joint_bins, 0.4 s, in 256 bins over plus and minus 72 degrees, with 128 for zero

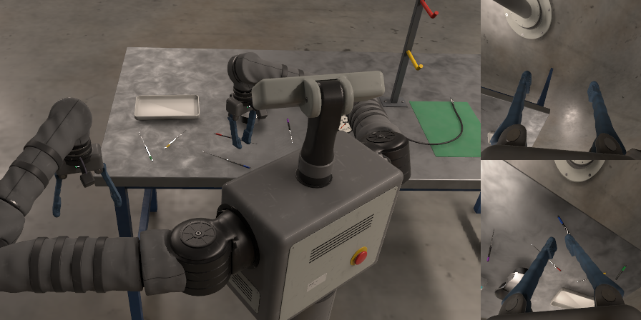R joints 69 43 -63 104 128 -134 100, 521 -225 81, 0 0 -100, -9 100 0, 20. L joints 87 63 -70 120 146 -133 86, 430 300 177, 0 0 -100, 35 94 0, 124. Camera -491 585 1090, 60 -48 -64, -60 -80 4

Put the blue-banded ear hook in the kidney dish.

118 123 134 127 121 125 102 40 128 128 128 128 128 128 128 255
